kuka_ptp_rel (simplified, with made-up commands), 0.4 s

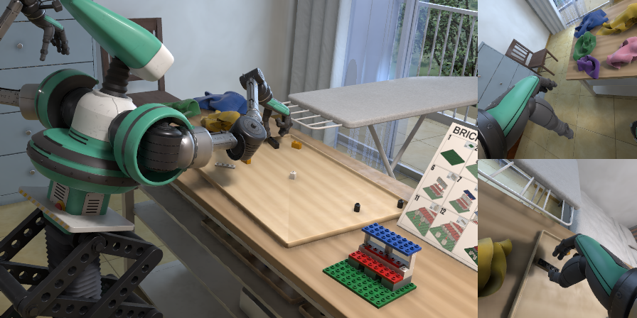R joints 97 4 -60 57 29 -93 65, 726 -29 55, 0 0 -100, 91 -41 0, 31, tips 15 24 124, 24 70 125, 6 70 125, -10 40 66, -21 39 60. L joints 115 132 -32 123 111 -110 21, 196 471 289, -2 0 -100, -90 -43 2, 96, tips 15 12 123, 21 -106 124, 4 -106 125, -13 -107 122, -28 -104 102. Torso joints 113. Base. Camera -658 -1230 719, 66 65 -39, 72 -70 5

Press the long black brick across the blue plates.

R: PTP_REL {A1 -1.10, A2 0.77, A3 0.07, A4 1.89, A5 -0.09, A6 0.28, A7 0.63}
R: GRIP(31.3)
L: PTP_REL {A1 -0.03, A2 -0.02, A3 0.05, A4 0.02, A5 0.02, A6 -0.01, A7 0.04}
